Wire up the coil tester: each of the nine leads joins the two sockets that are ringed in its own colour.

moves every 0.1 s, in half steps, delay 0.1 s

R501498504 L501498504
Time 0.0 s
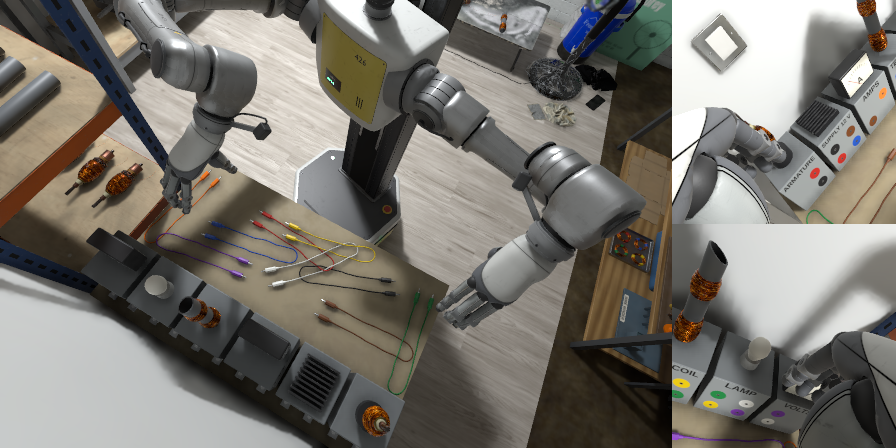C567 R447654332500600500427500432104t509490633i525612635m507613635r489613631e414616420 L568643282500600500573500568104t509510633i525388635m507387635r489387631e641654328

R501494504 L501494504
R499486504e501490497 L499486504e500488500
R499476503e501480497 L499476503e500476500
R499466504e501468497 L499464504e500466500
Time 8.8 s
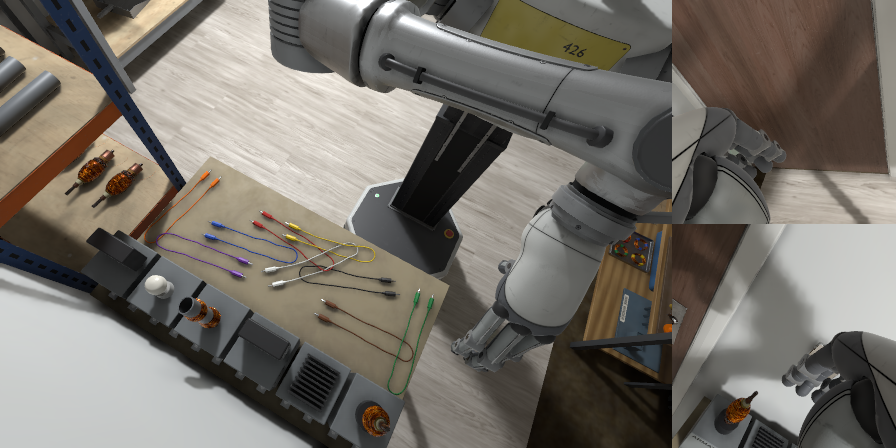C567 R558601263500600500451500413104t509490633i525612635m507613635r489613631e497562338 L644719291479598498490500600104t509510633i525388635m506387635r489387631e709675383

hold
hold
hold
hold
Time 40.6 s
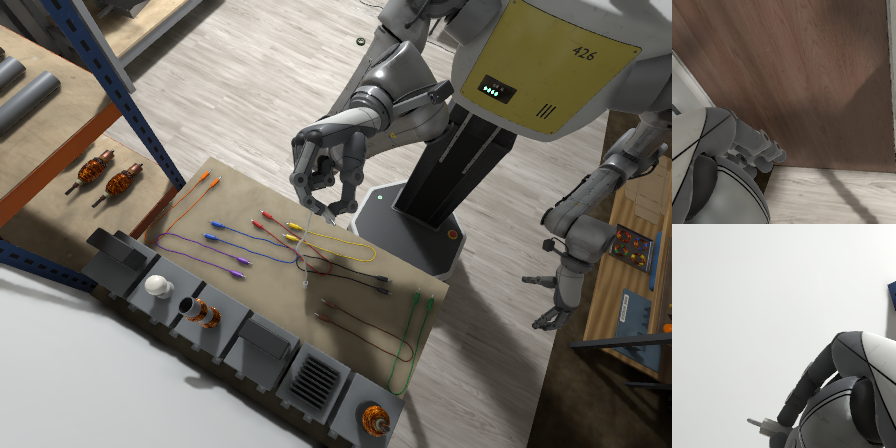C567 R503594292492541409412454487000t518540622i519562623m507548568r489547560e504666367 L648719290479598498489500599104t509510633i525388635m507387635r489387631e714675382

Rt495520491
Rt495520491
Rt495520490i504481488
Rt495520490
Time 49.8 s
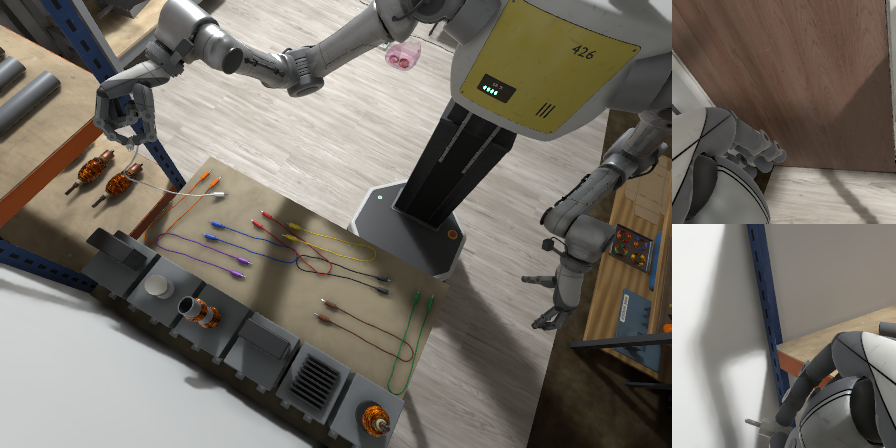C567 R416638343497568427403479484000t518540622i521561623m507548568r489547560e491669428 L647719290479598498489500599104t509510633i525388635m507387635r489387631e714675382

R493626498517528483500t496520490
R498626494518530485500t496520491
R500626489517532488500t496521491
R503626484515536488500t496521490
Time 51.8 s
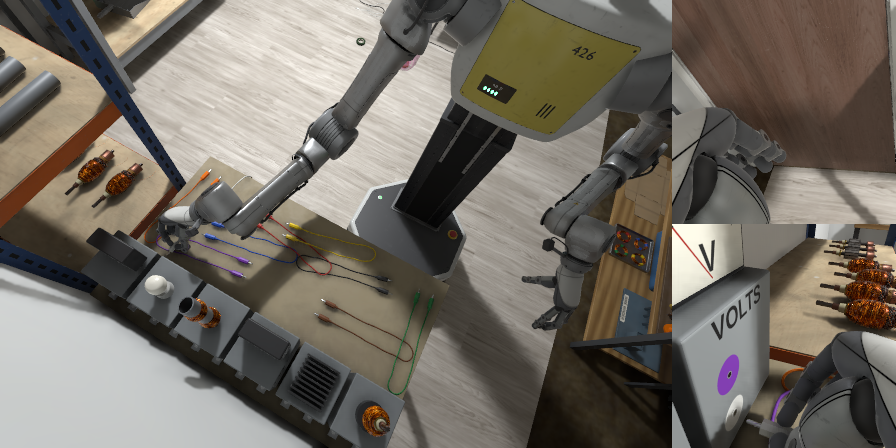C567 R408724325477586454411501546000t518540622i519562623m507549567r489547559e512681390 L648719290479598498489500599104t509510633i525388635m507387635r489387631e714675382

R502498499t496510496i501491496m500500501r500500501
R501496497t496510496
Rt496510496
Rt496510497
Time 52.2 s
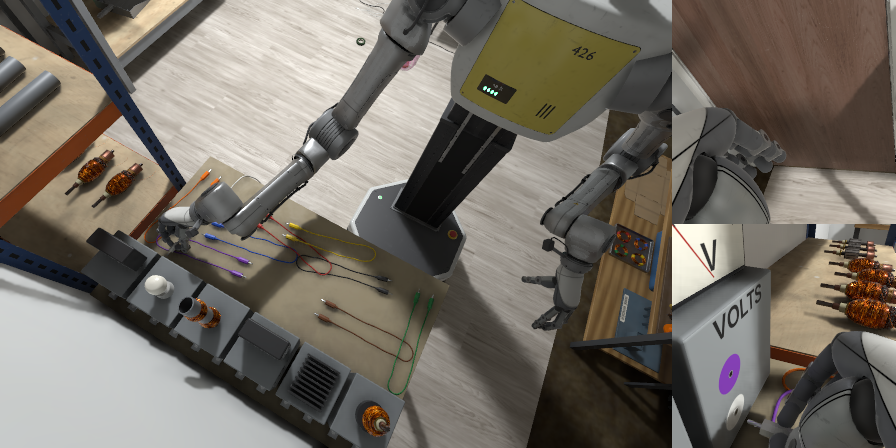C567 R408724324477586454411501546000t518539622i519561623m507549567r488547560e512681390 L647719290479598498489500599104t509510633i525388635m507387635r489387631e714675382

Rt496510496
Rt496511496
Rt496511496
Rt496510496
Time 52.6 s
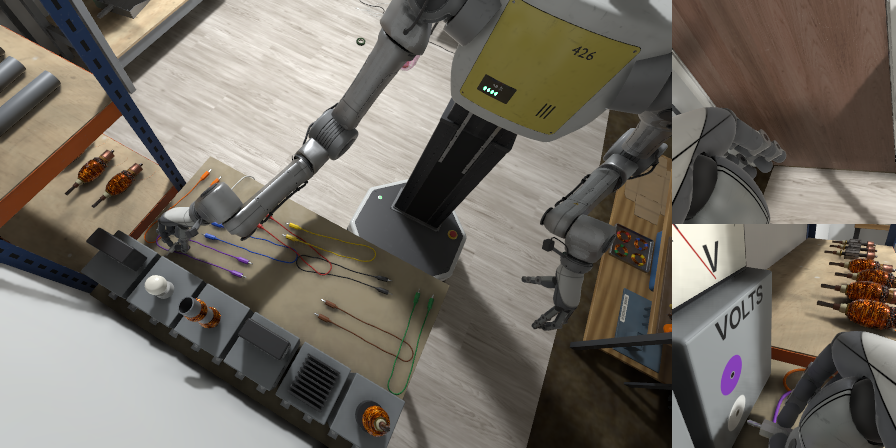C567 R408724324477586454411501546000t518539622i519561623m507549568r488547560e512681390 L647719290479598498489500599104t509510633i525388635m506387635r489387631e714675382

Rt496510496
Rt496510496
Rt496510496
Rt496510496
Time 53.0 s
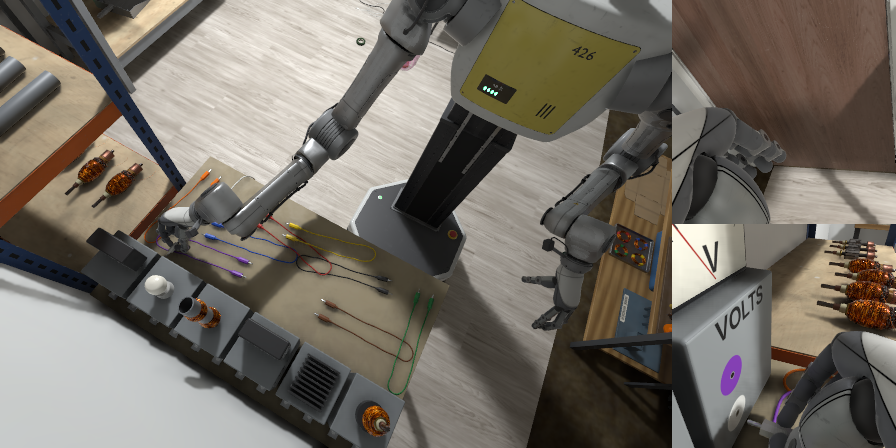C567 R408724324477586454411501546000t518540622i519561623m507549568r488547560e512681390 L648719290479598498489500599104t509510633i525388635m507387635r489387631e714675382

Rt496510496
Rt496510496
R501498502500502500500t496510496
R498496501506504498500t496510496
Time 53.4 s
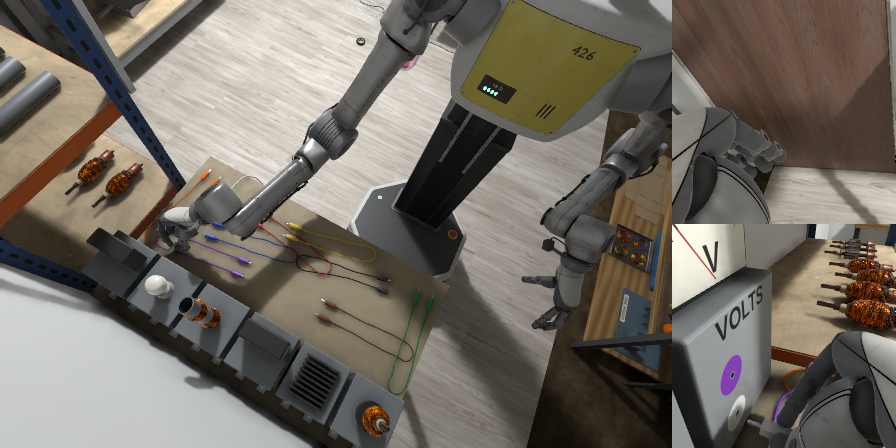C567 R408724324477586454411501546000t518540622i519561623m507549568r488547560e512681390 L647719290479598498489500599104t509510633i525388635m507387635r489387631e714675382

R495494498509506497500t496510496
R494494494509506497500t496512496i502490495
R496496495509506497500t496510496i502491495
R496496495t496510496
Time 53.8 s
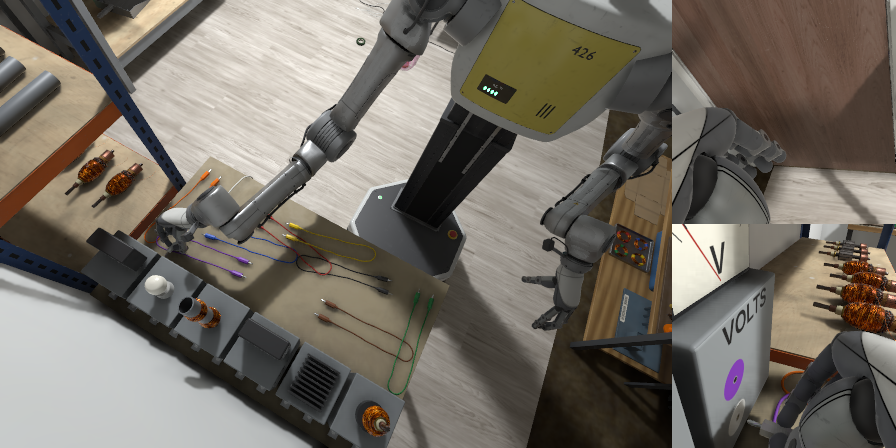C567 R407723324477588459413500549000t518540622i519561623m507549568r488547560e510679387 L648719290479598498489500599104t509510633i525388635m507387635r489387631e714675382

R496496495t496510496
R497498497t496510496
R498496494t496510496i501491496
R498496494t496510496
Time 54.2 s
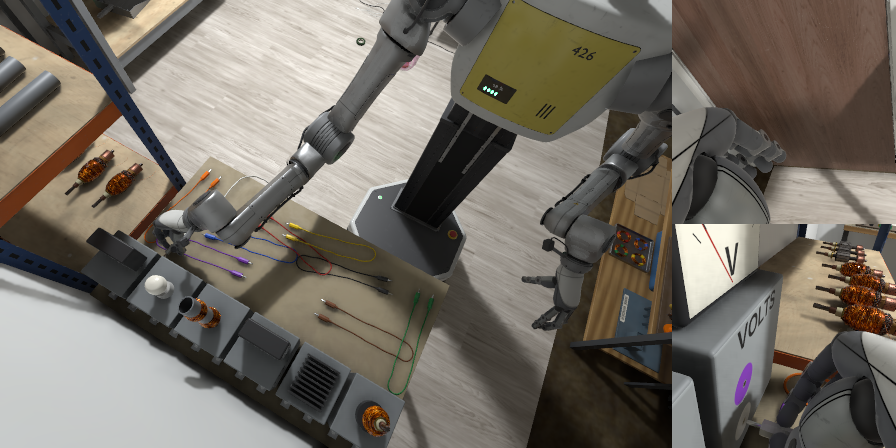C567 R406723323477589462414500551000t518540622i519561623m507549568r488547560e509678384 L647719290479598498489500599104t509510633i525388635m507387635r489387631e714675382

R498498494t496510496
Rt496511496i502490495
Rt496514495i502488494
R499498498t497516493i503486492
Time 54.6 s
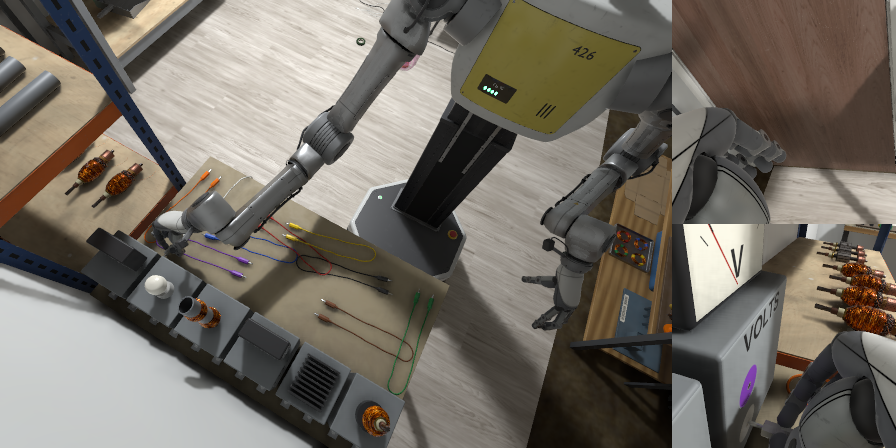C567 R405723322477589462414499551000t518540622i519561623m507549568r488547560e508677383 L648719290479598498489500599104t509510633i525388635m507387635r489387631e714675382

Rt497518492i503484491
Rt498520491i504482490
Rt498522490i502481488
Rt498521490i500481488
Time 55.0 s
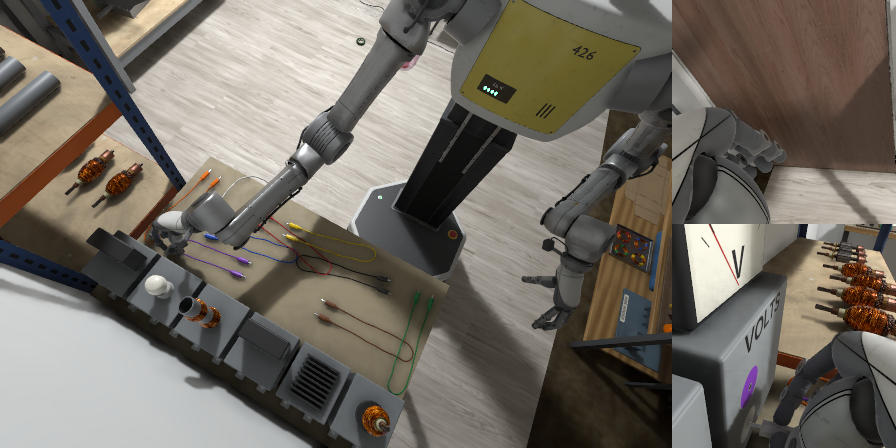C567 R405723322477589462414499551000t518540622i522561623m507549568r488547560e508677383 L647719290479598498489500599104t509510633i525388635m507387635r489387631e714675382

Rt498519491i503483490
Rt498521490i503481489
Rt498520491i502482490
Rt497515494i502487493m500500499r500500499
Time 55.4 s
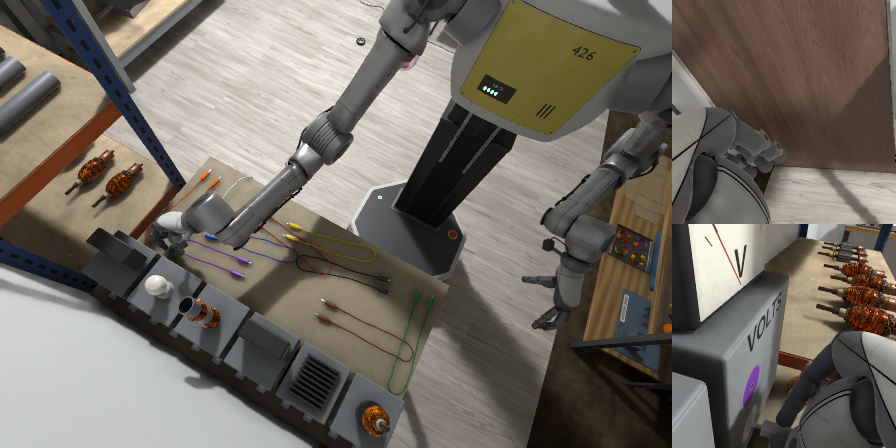C567 R405723322477589462414500551000t518540622i520561623m507549568r488547560e508677383 L648719290479598498489500599104t509510633i525388635m507387635r489387631e714675382

Rt496510496i501491496
Rt496510496
Rt496510496
R500498500t496513494i502489494m500499501r500500501
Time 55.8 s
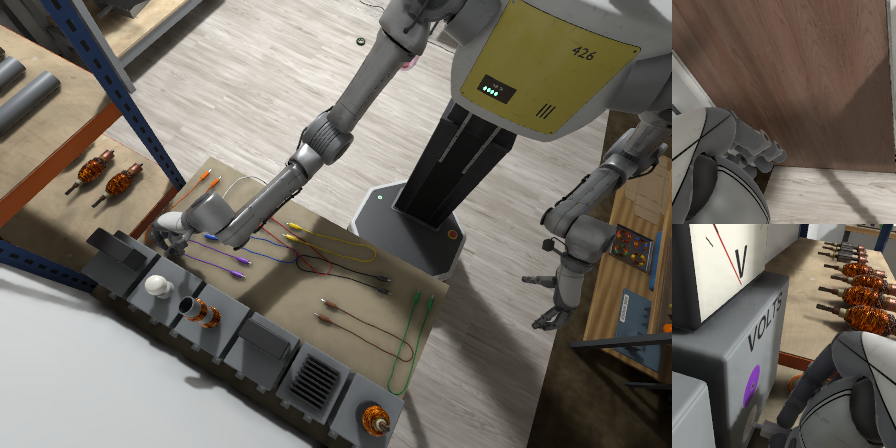C567 R405723321477589462414499551000t518540622i519561623m507549567r488547559e508677383 L648719290479598498489500599104t509510633i525388635m507387635r489387631e714675382

R499498496t497514494i503488494
R497498492t497514494
R495498491t497517492i503485491
R493496487t498520491i502483490
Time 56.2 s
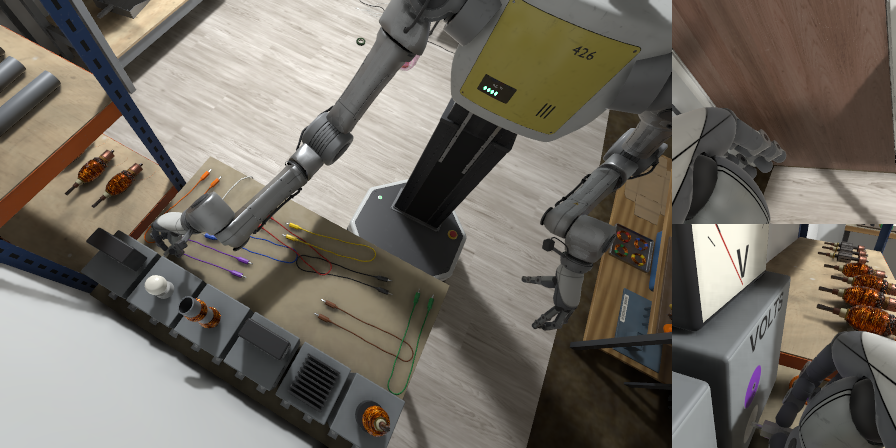C567 R405723321477590462414499551000t518540622i521561623m507548568r488547560e508676382 L648719290479598498489500599104t509510633i525388635m507387635r489387631e714675382

R495498487t498523489i501480488
R495496485t499526487i503478486
R492496484t500528485i506475483
R491496482t500530484i505474482
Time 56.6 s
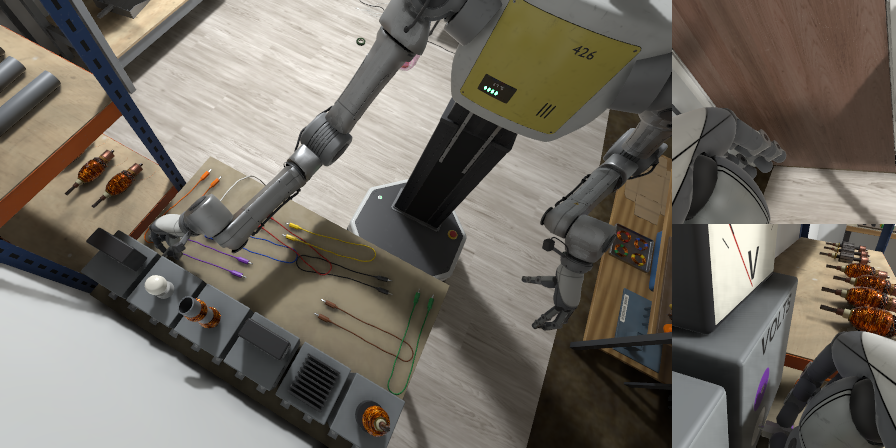C567 R404723320477590462414499551000t518540622i520561623m507548568r488547560e507675381 L648719290479598498489500599104t509510633i525388635m507387635r489387631e714675382

Rt500530484
Rt504530485i506475483
Rt504530485
Rt504530485
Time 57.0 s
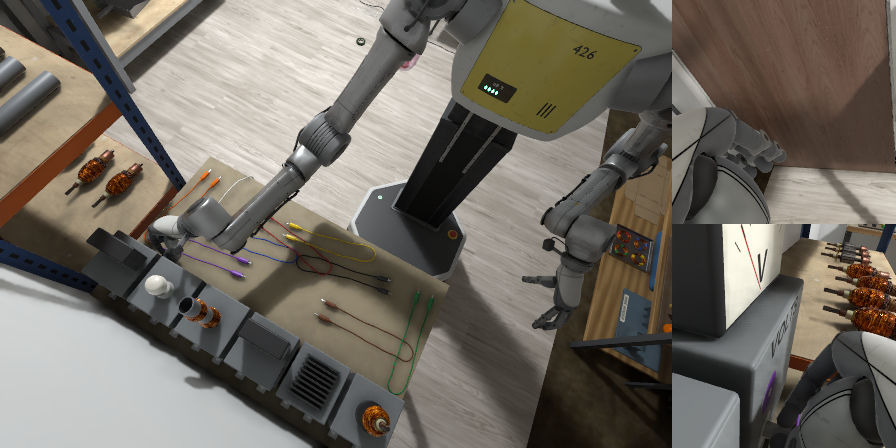C567 R404723319477590462414499551000t518540622i519561623m507548568r488547560e506674379 L648719290479598498489500599104t509510633i525388635m507387635r489387631e714675382

Rt504530484
Rt504530484
Rt504530484
Rt504530484
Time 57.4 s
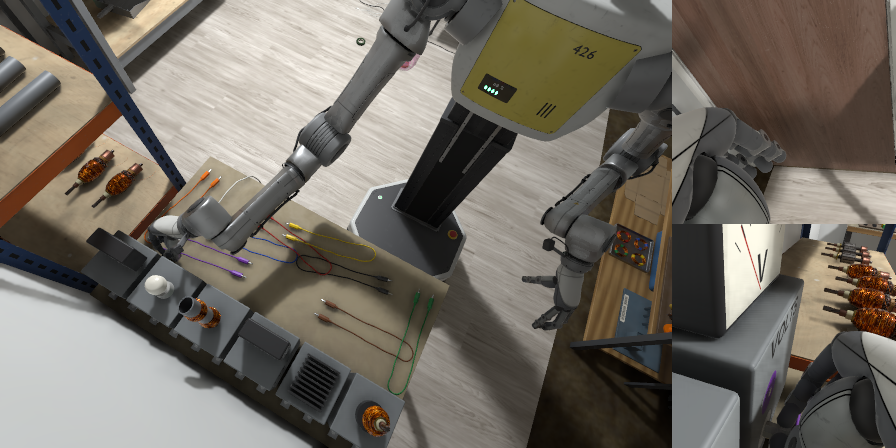C567 R404723319477590462414499551000t518540622i519561623m507548568r488547560e506674380 L648719290479598498489500599104t509510633i525388635m507387635r489387631e714675382

Rt504530484
Rt504530484
Rt504530484
Rt504530484
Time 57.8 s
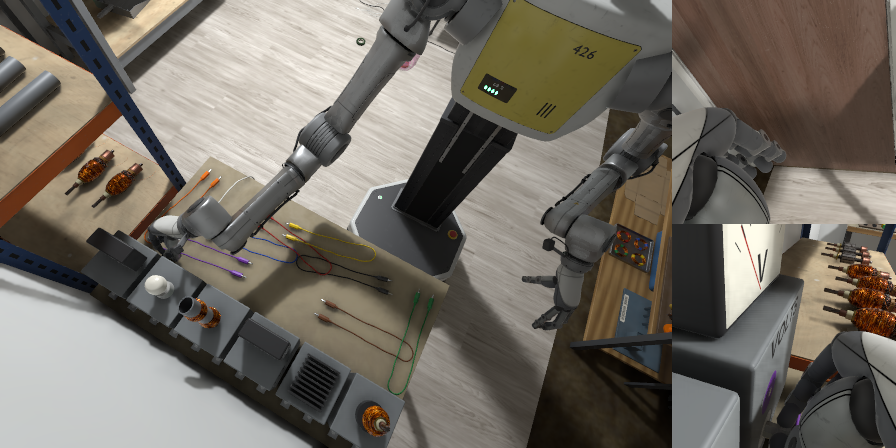C567 R404723319477590462414499551000t518540622i519561623m507548568r488547560e506674380 L648719290479598498489500599104t509510633i525388635m507387635r489387631e714675382

Rt504530484
Rt504530484
Rt504530484
Rt504530484
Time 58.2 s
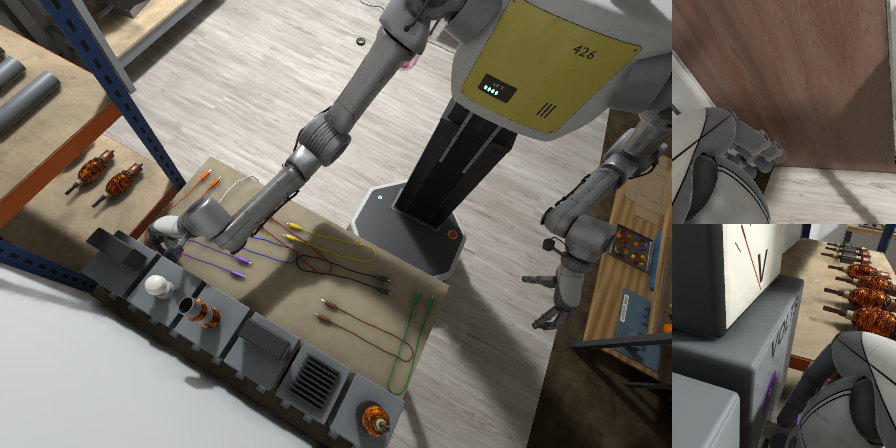C567 R404723319477590462414499551000t518540622i519561623m507548568r488547560e506674380 L648719290479598498489500599104t509510633i525388635m507387635r489387631e714675382

Rt504530484
Rt504530484
Rt504530484
Rt504530484
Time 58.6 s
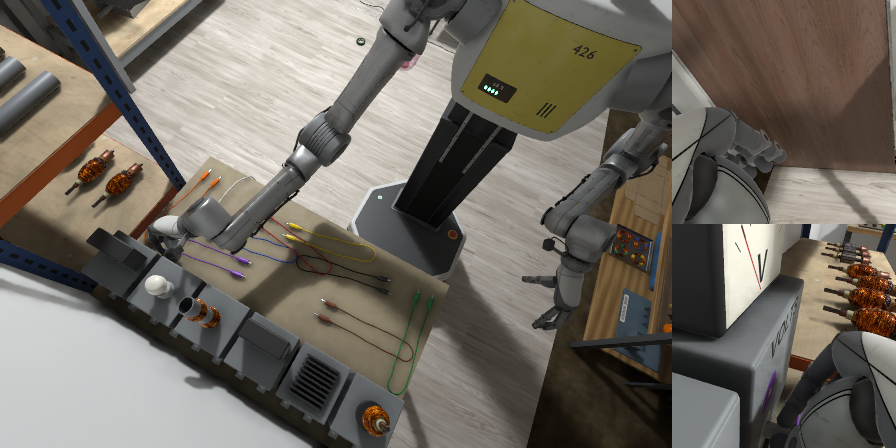C567 R404723319477590462414499551000t518540622i519561623m507548568r488547560e506674380 L648719290479598498489500599104t509510633i525388635m507387635r489387631e714675382

Rt504530484
Rt504530484
Rt504530484
Rt504530484
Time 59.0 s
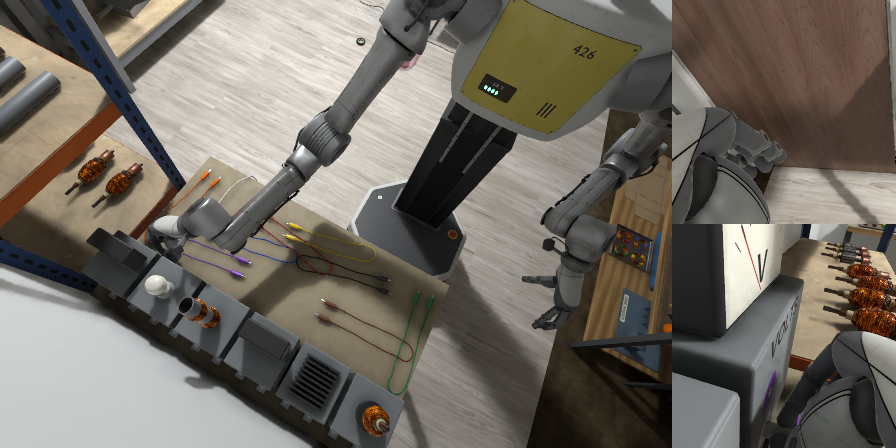C567 R404723319477590462414499551000t518540622i519561623m507548568r488547560e506674380 L648719290479598498489500599104t509510633i525388635m507387635r489387631e714675382

Rt504530484
Rt504530484
Rt504530484
Rt504530484
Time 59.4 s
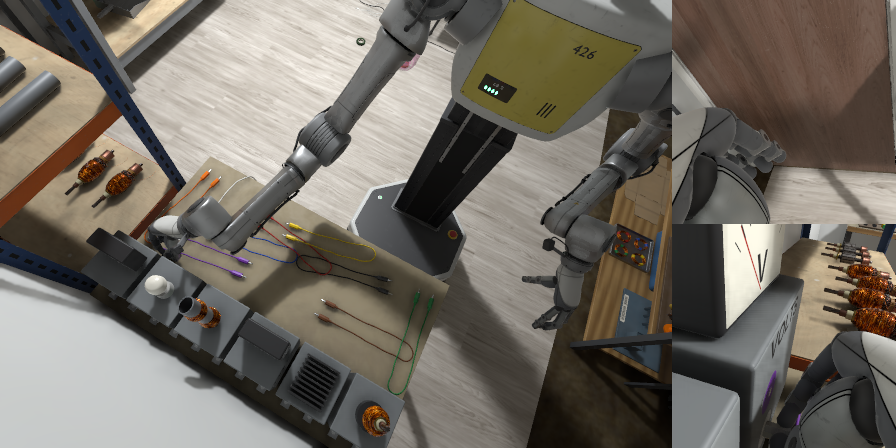C567 R404723319477590462414499551000t518540622i519561623m507548568r488547560e506674380 L648719290479598498489500599104t509510633i525388635m507387635r489387631e714675382

Rt504530484
Rt504530484
Rt504530484
Rt504530484
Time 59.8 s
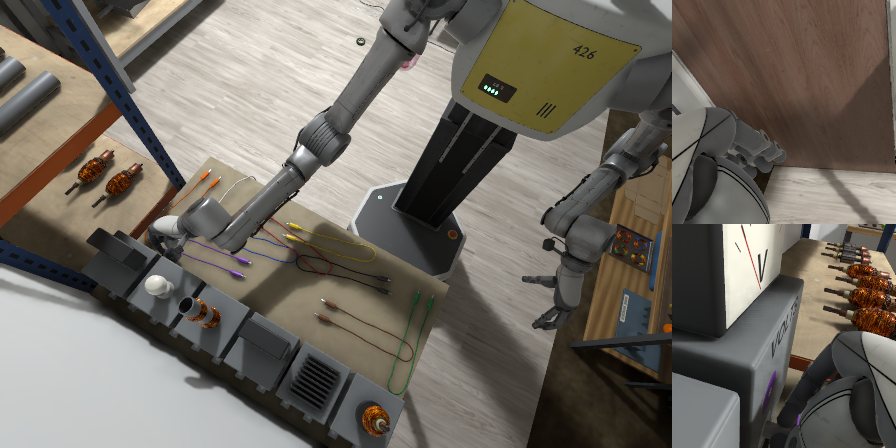C567 R404723319477590462414499551000t518540622i519561623m507548568r488547560e506674380 L648719290479598498489500599104t509510633i525388635m507387635r489387631e714675382

Rt504530484
Rt504530484
Rt504530484
Rt504530484
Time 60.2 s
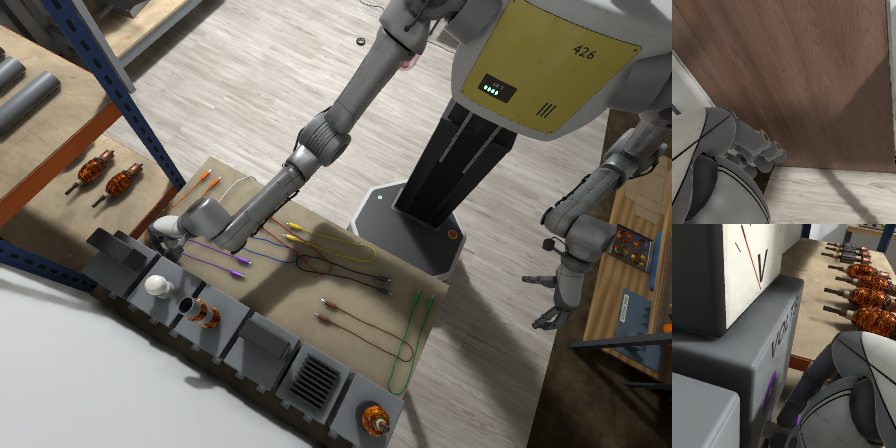C567 R404723319477590462414499551000t518540622i519561623m507548568r488547560e506674380 L648719290479598498489500599104t509510633i525388635m507387635r489387631e714675382

Rt504530484
Rt504530484
Rt504530484
Rt504530484
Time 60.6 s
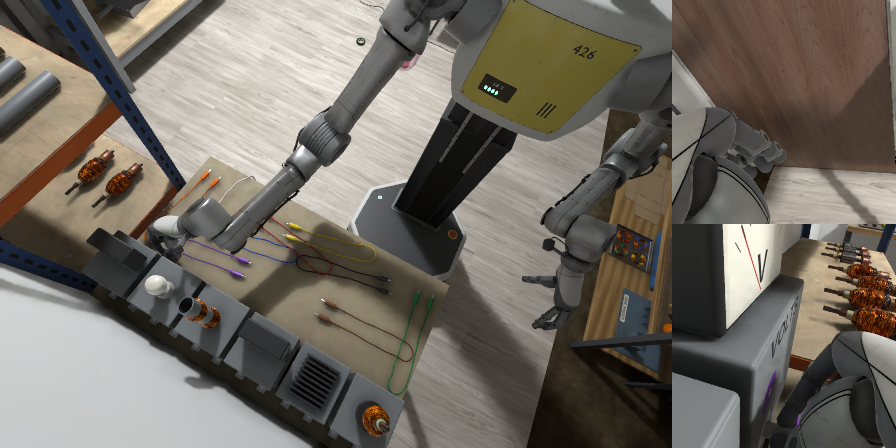C567 R404723319477590462414499551000t518540622i519561623m507548568r488547560e506674380 L648719290479598498489500599104t509510633i525388635m507387635r489387631e714675382

Rt504530484
Rt504530484
Rt504530484
Rt504530484
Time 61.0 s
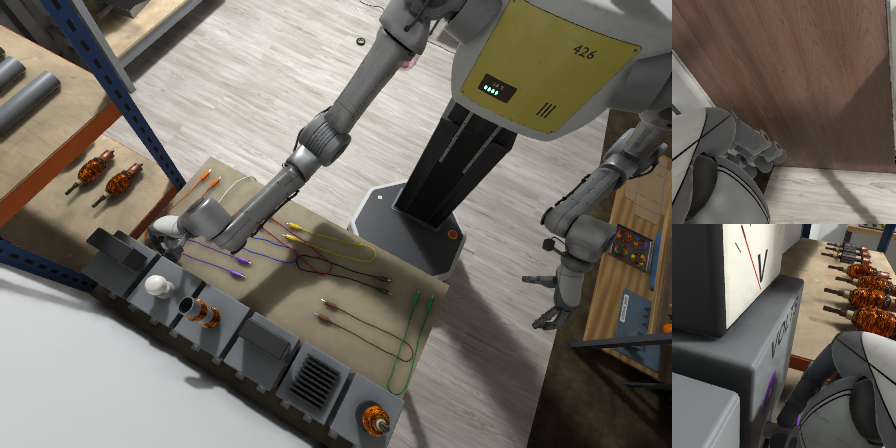C567 R404723319477590462414499551000t518540622i519561623m507548568r488547560e506674380 L648719290479598498489500599104t509510633i525388635m507387635r489387631e714675382

Rt504530484
Rt504530484
Rt504530484
Rt504530484
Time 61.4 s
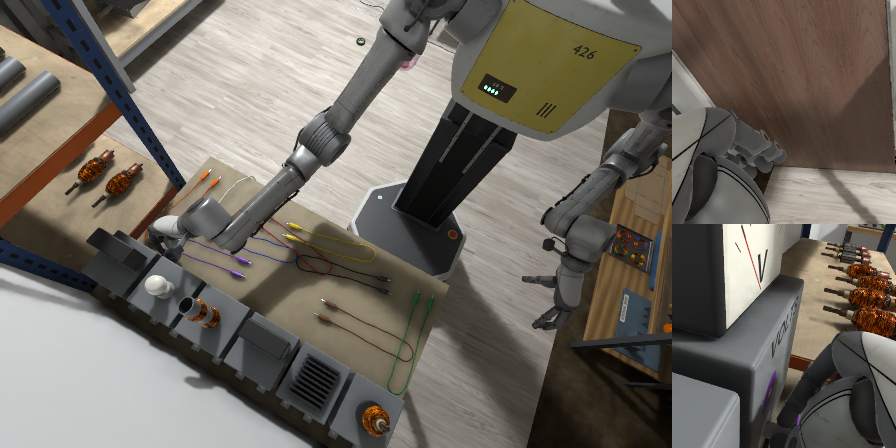C567 R404723319477590462414499551000t518540622i519561623m507548568r488547560e506674380 L648719290479598498489500599104t509510633i525388635m507387635r489387631e714675382

Rt504530484
Rt504530484
Rt504530484
Rt504530484
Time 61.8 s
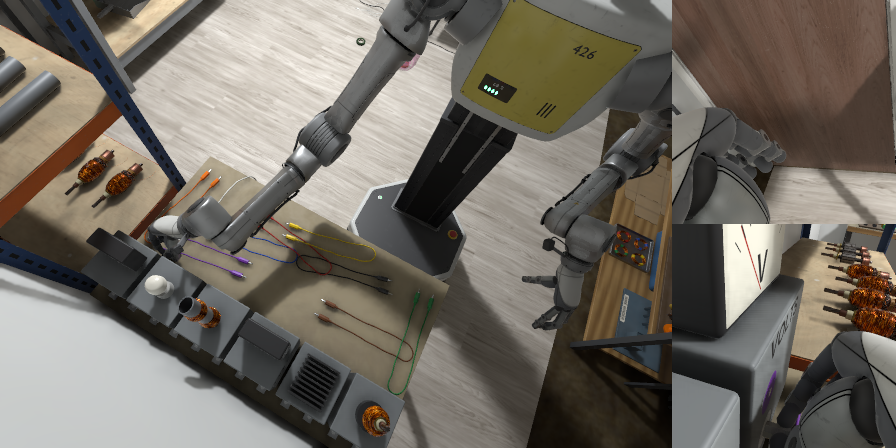C567 R404723319477590462414499551000t518540622i519561623m507548568r488547560e506674380 L648719290479598498489500599104t509510633i525388635m507387635r489387631e714675382

Rt504530484
Rt504530484
Rt504530484
Rt504530484
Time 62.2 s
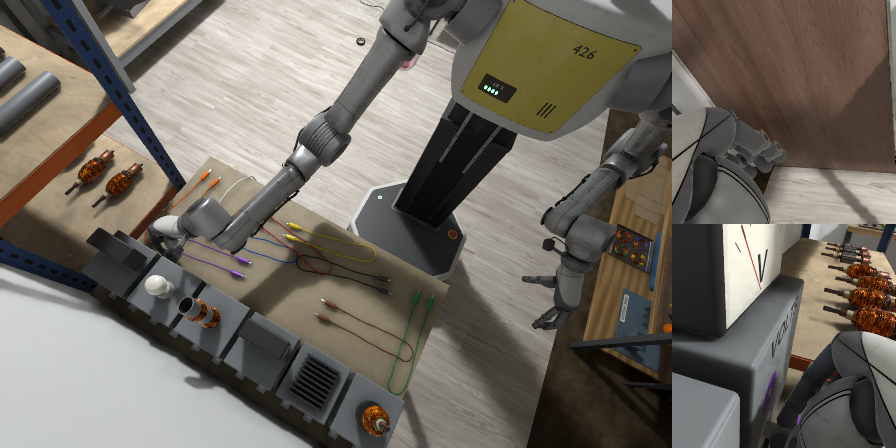C567 R404723319477590462414499551000t518540622i519561623m507548568r488547560e506674380 L648719290479598498489500599104t509510633i525388635m507387635r489387631e714675382

Rt504530484
Rt504530484
Rt504530484
Rt504530484
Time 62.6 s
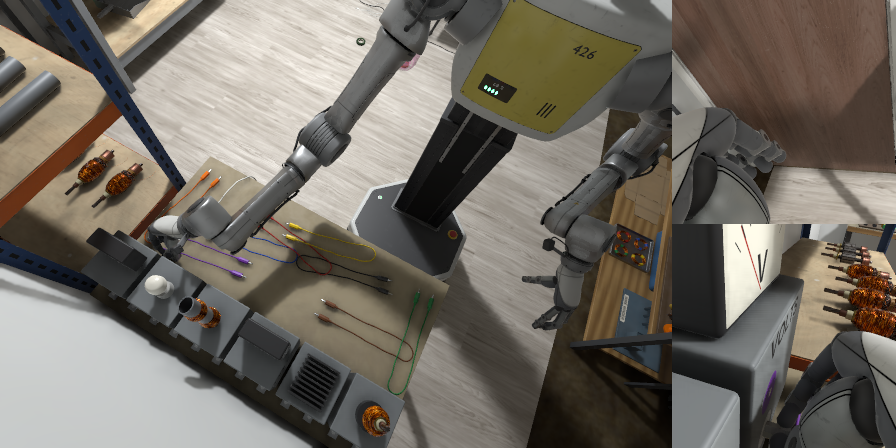C567 R404723319477590462414499551000t518540622i519561623m507548568r488547560e506674380 L648719290479598498489500599104t509510633i525388635m507387635r489387631e714675382

Rt504530484
Rt504530484
Rt504530484
Rt504530484
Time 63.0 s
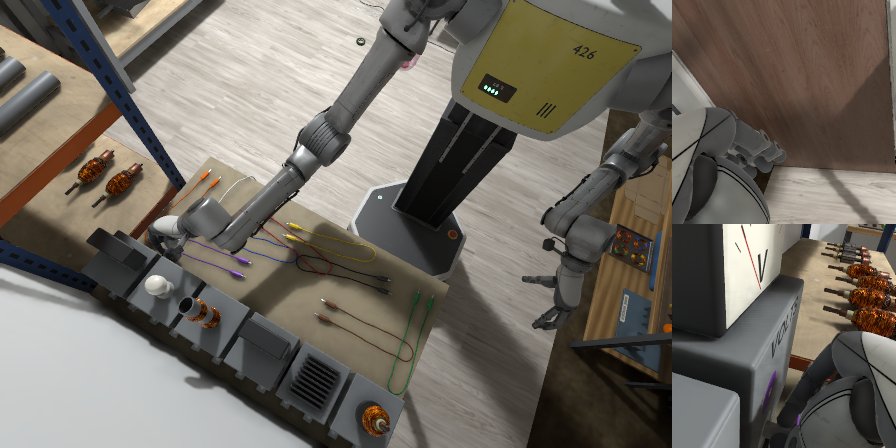C567 R404723319477590462414499551000t518540622i519561623m507548568r488547560e506674380 L648719290479598498489500599104t509510633i525388635m507387635r489387631e714675382

Rt504530484
Rt504530484
Rt504530484
Rt504530484
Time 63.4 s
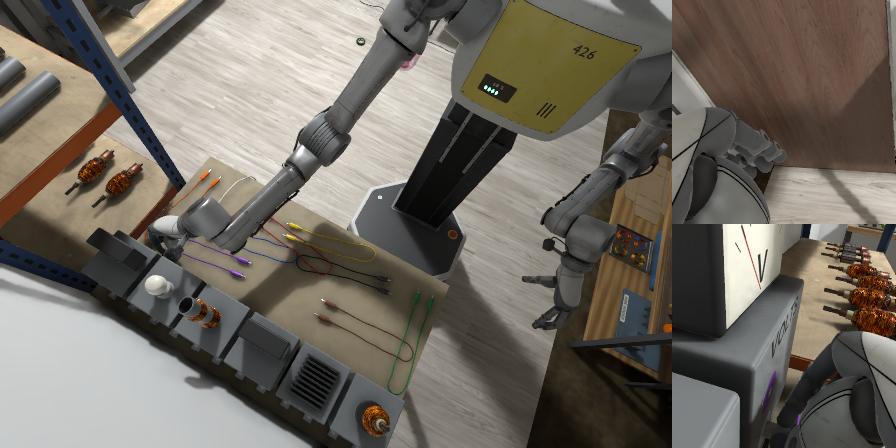C567 R404723319477590462414499551000t518540622i519561623m507548568r488547560e506674380 L648719290479598498489500599104t509510633i525388635m507387635r489387631e714675382

Rt504530484
Rt504530484
Rt504530484
Rt504530484
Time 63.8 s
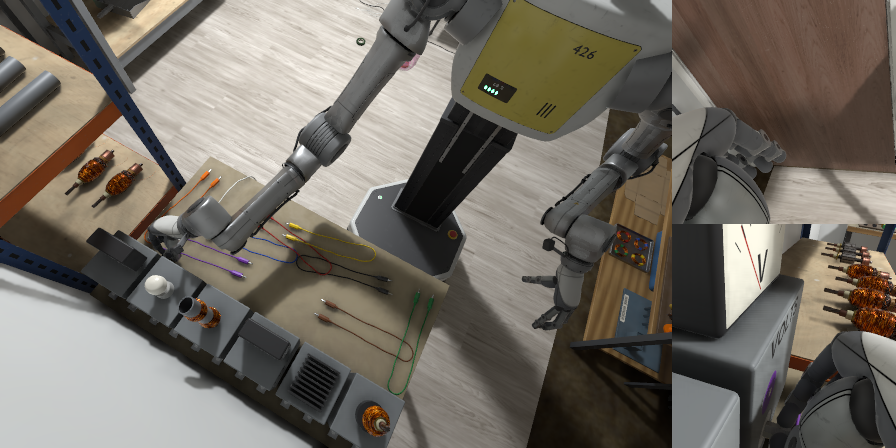C567 R404723319477590462414499551000t518540622i519561623m507548568r488547560e506674380 L648719290479598498489500599104t509510633i525388635m507387635r489387631e714675382

Rt504530484
Rt504530484
Rt504530484
Rt504530484
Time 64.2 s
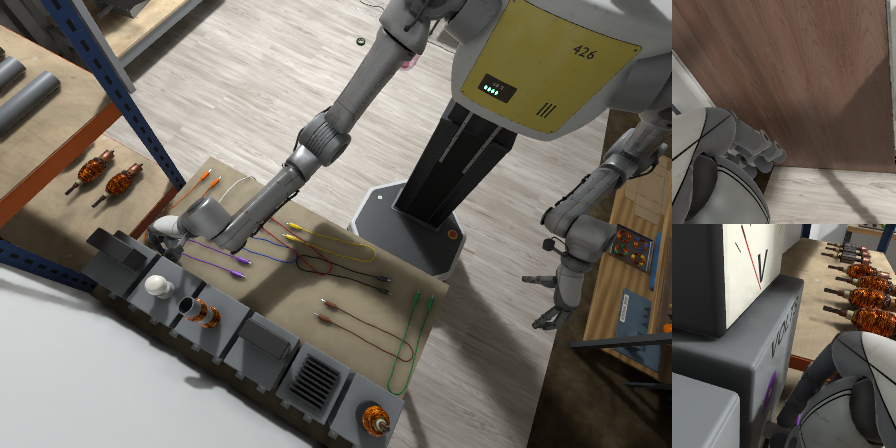C567 R404723319477590462414499551000t518540622i519561623m507548568r488547560e506674380 L648719290479598498489500599104t509510633i525388635m507387635r489387631e714675382

Rt504530484
Rt504530484
Rt504530484
Rt504530484
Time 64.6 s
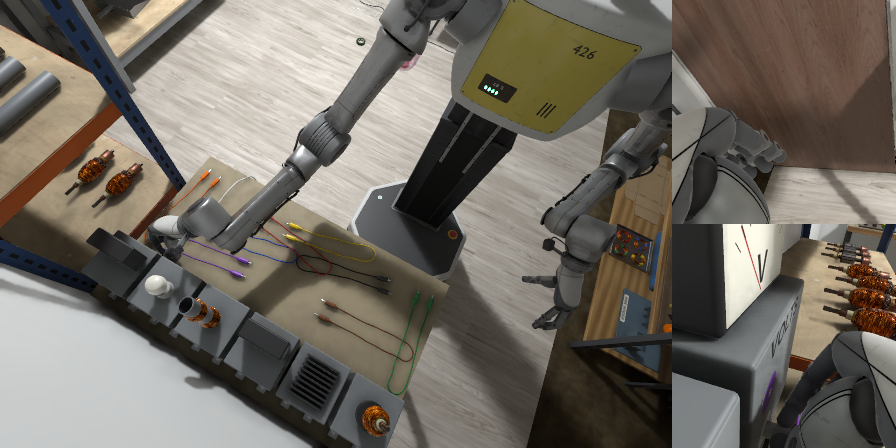C567 R404723319477590462414499551000t518540622i519561623m507548568r488547560e506674380 L648719290479598498489500599104t509510633i525388635m507387635r489387631e714675382

Rt504530484
Rt504530484
Rt504530484
Rt504530484
